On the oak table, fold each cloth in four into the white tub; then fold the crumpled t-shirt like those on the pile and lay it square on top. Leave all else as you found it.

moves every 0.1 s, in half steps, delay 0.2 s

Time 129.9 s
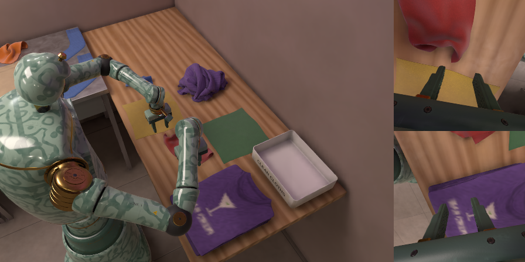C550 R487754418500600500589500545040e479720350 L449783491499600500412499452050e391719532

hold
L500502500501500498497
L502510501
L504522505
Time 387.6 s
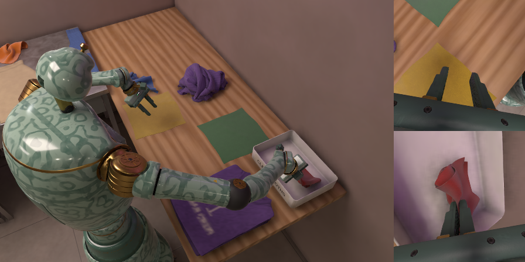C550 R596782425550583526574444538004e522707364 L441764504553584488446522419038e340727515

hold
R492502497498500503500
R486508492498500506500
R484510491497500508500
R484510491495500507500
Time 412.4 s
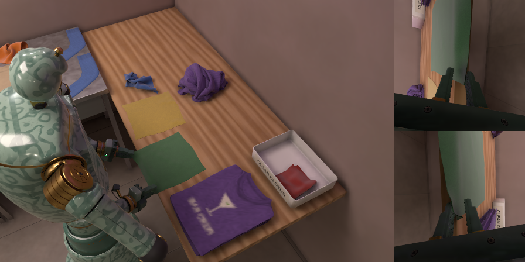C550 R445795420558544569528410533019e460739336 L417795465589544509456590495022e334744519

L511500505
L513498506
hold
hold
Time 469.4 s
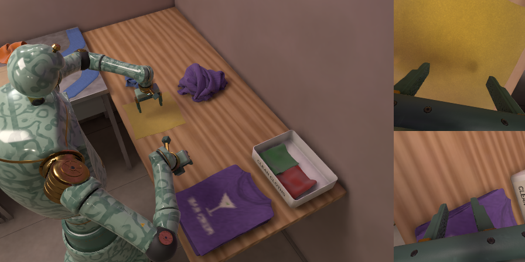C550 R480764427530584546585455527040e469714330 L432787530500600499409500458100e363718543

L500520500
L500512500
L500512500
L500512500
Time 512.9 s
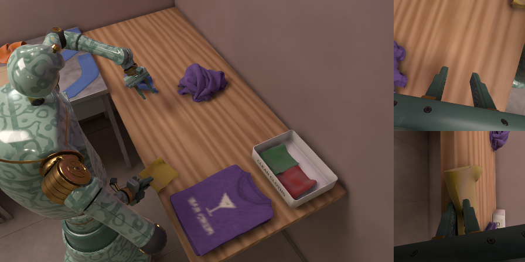C550 R440794429553543573526410535014e459740344 L435761526544585472420523445040e341694550

R496502495
R500498497
hold
hold
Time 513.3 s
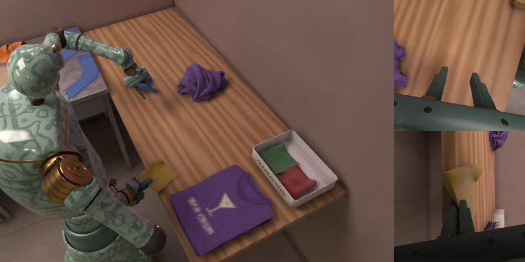C550 R440795429553542573525409534004e458740343 L435761527544585472420523445040e341694550

hold
R502490501
R505482503
R507476507
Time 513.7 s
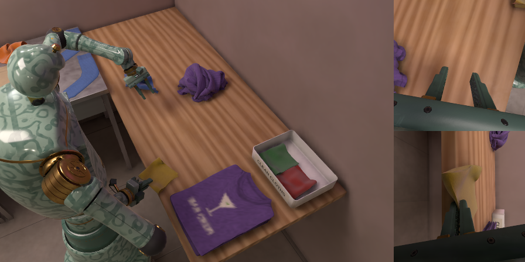C550 R440794428553543573525410535004e458740343 L435761526544585472420523445040e341694550

R509476509
R509476509
R510476507500502500500
R521470508498504503500e515482503
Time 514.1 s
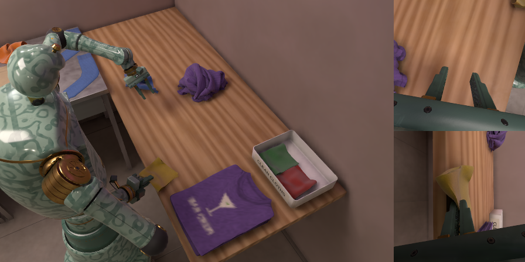C550 R442790430553543573526410535004e460738342 L435761526544585472420523445040e341694550

R535462510494506505500e523472502
R542458510493508507500e524470500
R542458510493508507500
R542458510494508505500
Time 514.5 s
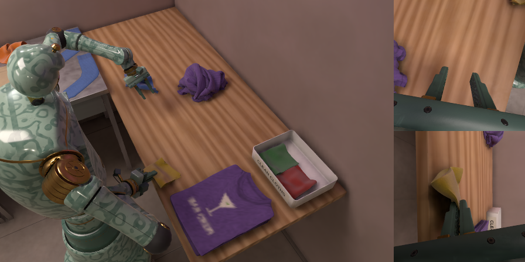C550 R447783432554547570529412537004e463734342 L435761527544585472420523445040e341694550

R542458510494508505500
R542458510494508505500
R543458508493508507500
R543458508493508507500e520466509
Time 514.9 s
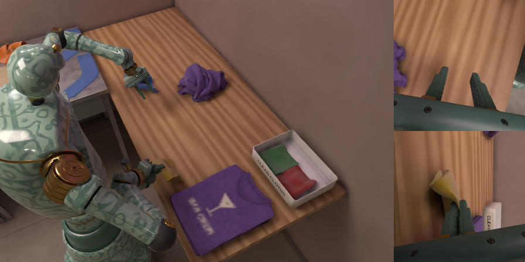C550 R455776434555552565534415539004e467728342 L435761526544585472420523445040e341694550

R545458509493510507500e522464510
R551460504494516505500e519470511
R559464500495522507500
R564466496496526509500
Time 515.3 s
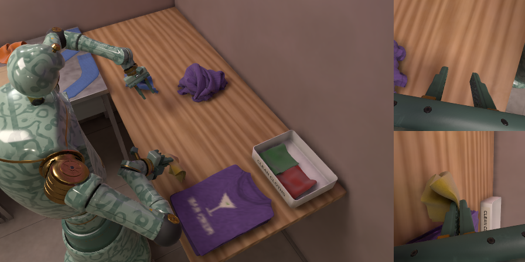C550 R466766436557559558542419541004e471721343 L435761527544585472420523445040e341694550

R564468496496526509500
R564468496494526508500
R563466498496526509500
R564466496496526509500e515468518
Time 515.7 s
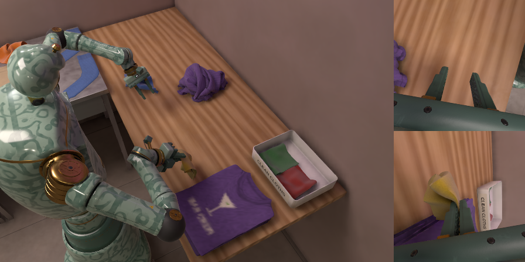C550 R479760435562564545553423536004e474716345 L435761526544585472420523445040e341694550

R562466495497526508500e515468520
R562466495495526507500
R561466496494526508500
R563466498496526509500
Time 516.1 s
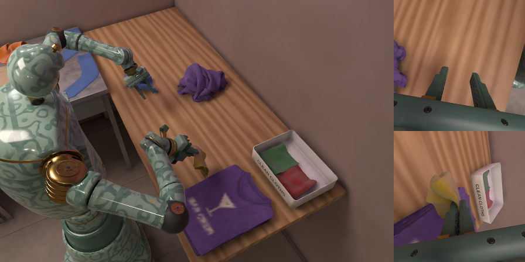C550 R492753434565569530564428527004e477710348 L435761526544585472420523445040e341694550

R557468496496524509500
R535478495
R511492498499506502500
hold
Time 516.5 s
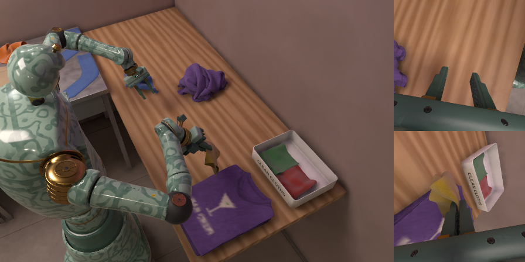C550 R505746434565574516572433518004e480705353 L435761527544585472420523445040e341694550

hold
hold
B501498504
B505492517
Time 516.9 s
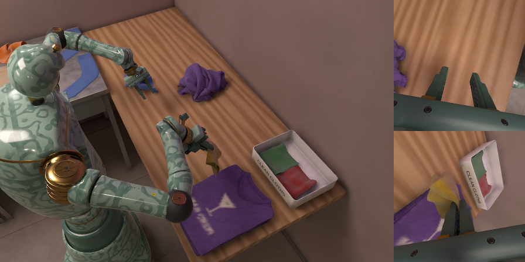C550 R506746434565574515572433517004e480705354 L435761527544585472420523445040e341694550

B511483535
B517476550
R504500498 B521471561
B522469566
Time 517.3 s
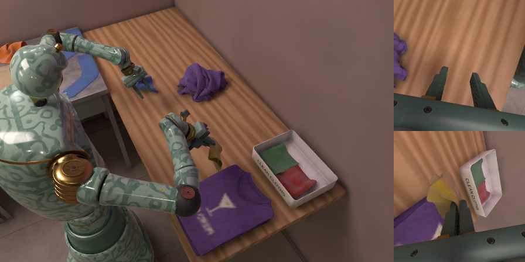C550 R508746441564574520571433522004e487705358 L431761528546585475424523439040e338694546

B522469567
B521470563
B517475552
B513481539
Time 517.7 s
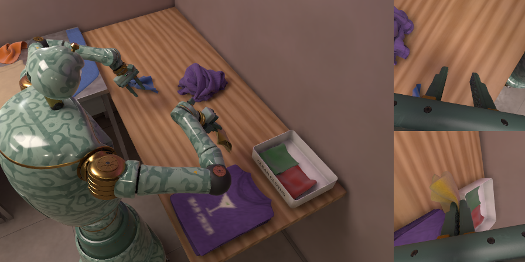C550 R514746459560574530566433534004e509705375 L424761532550585483435523427040e327694533

B507490521
hold
hold
hold
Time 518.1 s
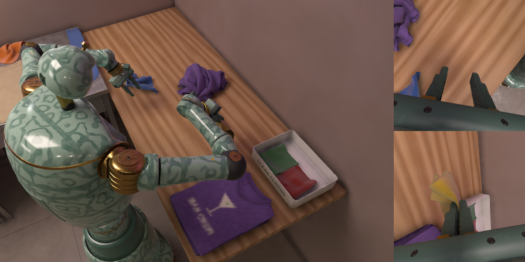C550 R517746472556574537562433541004e521705387 L418761534551585489444523420040e322694523

hold
hold
hold
hold
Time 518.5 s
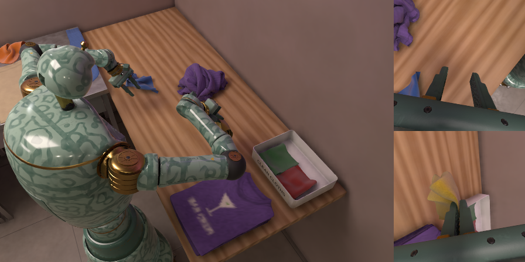C550 R517746471556574537562433541004e521705387 L418761534551585489444523420040e322694523

hold
R534500482499500502500
R569500468498500503500
R586500458
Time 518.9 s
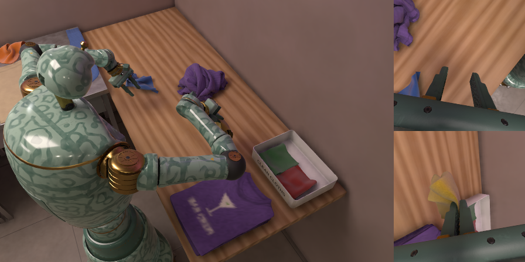C550 R517746471556574537562433541004e521705387 L418761534551585489444523420040e322694523

R586500458498500503500
R585498459
R582498460498500503500
R583500458
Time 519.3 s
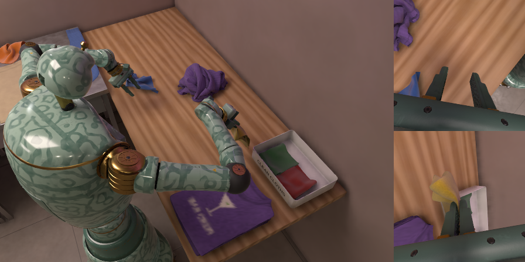C550 R535746463554576535564436542004e523703375 L418761534551585489444523420040e322694523

R583500458498500503500
R585500459
R582498460498500503500
R582500460498498503500
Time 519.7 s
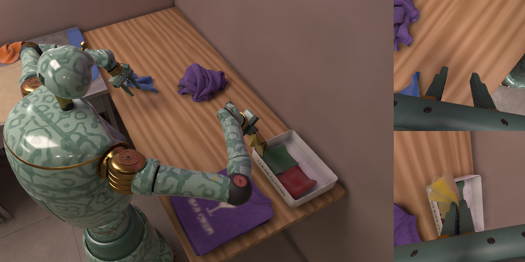C550 R553747455552578534565438543004e523701364 L418761534551585489444523420040e322694523

R582498460
R583500458498500503500
R582500460e501488496
R582498460498500503500
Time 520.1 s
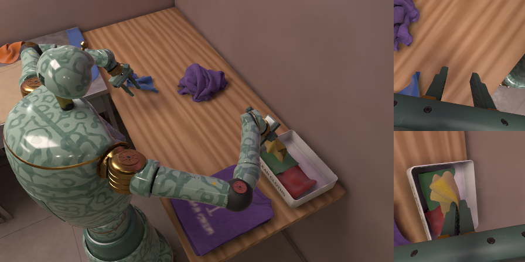C550 R570747447550580534566440545004e522699359 L418761534551585489444523420040e322694523

R582498460498500503500
R582500460
R582500460499500502500
R579500460498500503500
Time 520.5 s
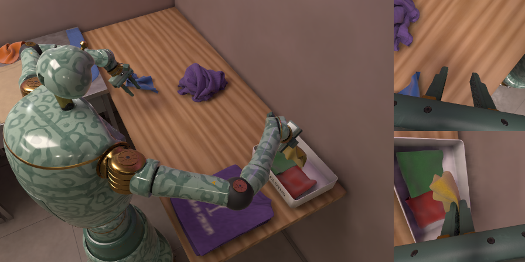C550 R588747438548582533568442546004e522698359 L418761534551585489444523420040e322694523

R575500462
R548500477
R516500491
hold
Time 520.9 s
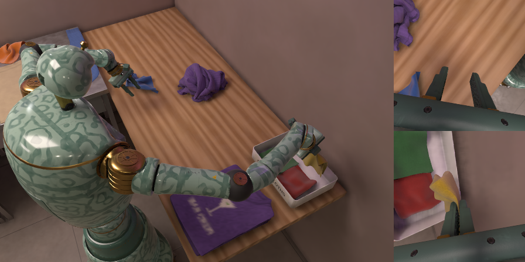C550 R603747431546583532569444546004e523698366 L418761534551585489444523420040e322694523

hold
R500498500499500502500
hold
hold
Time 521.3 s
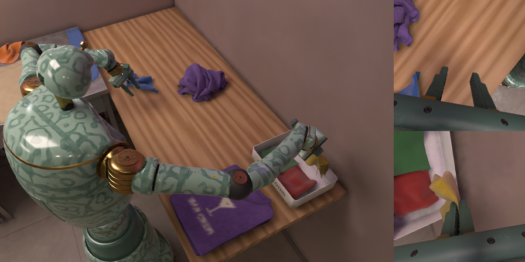C550 R605747430547583532568444546004e523698367 L418761534551585489444523420040e322694523

hold
hold
R498500499
hold
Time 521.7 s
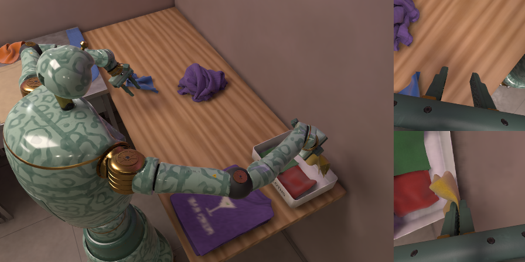C550 R605747430546583532569444546004e523698368 L418761534551585489444523420040e322694523

hold
hold
hold
hold
